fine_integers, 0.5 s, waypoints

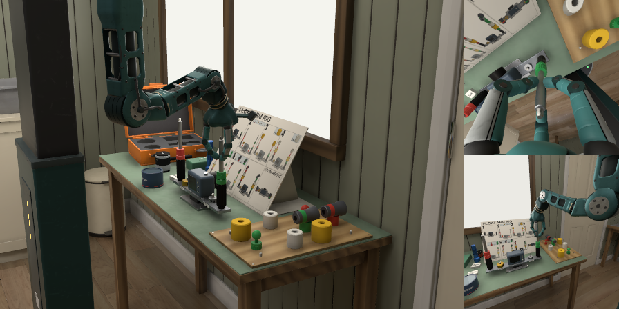R 386 113 189, 0 1 -100, -88 -48 0, 9, tips 0 -15 150, 10 6 151, -10 6 150. Base. Camera -346 -1297 635, 46 85 -27, 88 -48 0
38596,11319,18926,-26995,15950,74,854,0,-1454,15044,1024,591,15064,-982,567,15038,0,0,0

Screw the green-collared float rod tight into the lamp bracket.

38676,11269,18953,-29342,11296,60,1084,0,-1554,15045,1149,706,15094,-1105,680,15067,4,0,1
